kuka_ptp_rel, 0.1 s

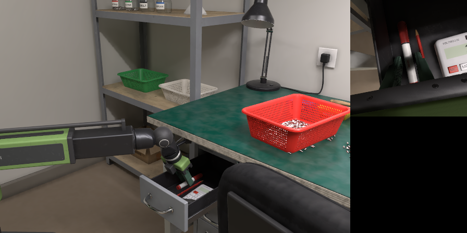R joints 77 172 16 -67 -36, 286 -759 22, 33 -33 -88, -70 -71 0, 28. Torso joints 244. Camera -849 -755 730, 93 3 -36, 3 -100 -1

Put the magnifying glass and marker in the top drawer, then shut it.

PTP_REL {A1 0.28, A2 -4.8, A3 1.14, A4 1.09, A5 -0.70}
